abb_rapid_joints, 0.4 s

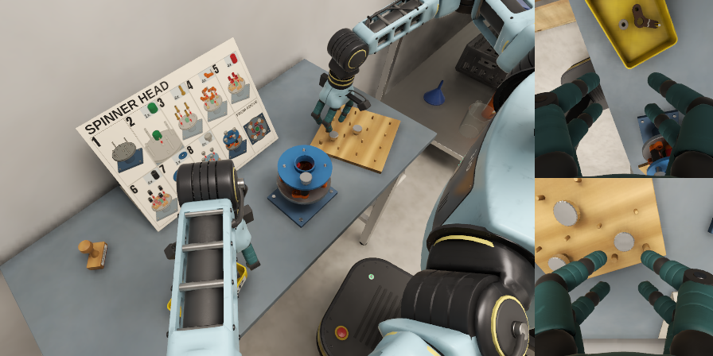R joints 100 54 -110 117 85 -76 -15, 434 -194 83, 7 -2 -100, 19 98 0, 32, tips 19 -24 131, 19 24 131, -19 24 131, -19 -23 131. L joints 128 72 -122 125 -79 87 25, 386 275 175, 0 0 -100, 91 -42 0, 46, tips 19 31 131, 19 -31 131, -19 -32 131, -19 31 131. Torso joints 664. Base. Camera 184 406 739, 36 -44 -82, -82 -57 -5
T_ROB_R: MoveAbsJ [99.7,53.5,-109.8,117.0,85.3,-75.6,-15.4], vmax, fine, tool0;
T_ROB_R: g_MoveTo 32.4;
T_ROB_R: Set_thumb [18.6,-24.1,131.3];
T_ROB_R: Set_index [18.6,24.5,131.3];
T_ROB_R: Set_middle [-18.6,23.6,130.8];
T_ROB_R: Set_ring [-18.6,-23.5,130.7];
T_ROB_L: MoveAbsJ [128.0,71.7,-122.4,125.1,-78.7,86.7,25.1], vmax, fine, tool0;
T_ROB_L: g_MoveTo 46.0;
T_ROB_L: Set_thumb [19.1,30.8,130.8];
T_ROB_L: Set_index [18.6,-31.5,131.1];
T_ROB_L: Set_middle [-18.6,-31.6,131.2];
T_ROB_L: Set_ring [-18.6,31.5,131.3];
Set_torso [663.7];
Set_base [0.0,0.0,0.0];

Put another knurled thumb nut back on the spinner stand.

T_ROB_R: MoveAbsJ [97.2,52.4,-113.3,115.8,81.4,-70.8,-14.3], vmax, fine, tool0;
T_ROB_R: g_MoveTo 32.6;
T_ROB_R: Set_thumb [18.6,-24.6,130.8];
T_ROB_R: Set_index [18.6,24.4,131.3];
T_ROB_R: Set_middle [-18.6,23.1,130.9];
T_ROB_R: Set_ring [-18.6,-23.0,130.6];
T_ROB_L: g_MoveTo 45.7;
T_ROB_L: Set_thumb [19.1,30.6,130.4];
T_ROB_L: Set_index [18.6,-31.6,131.1];
T_ROB_L: Set_middle [-18.6,-31.9,130.7];
T_ROB_L: Set_ring [-18.6,32.0,131.4];
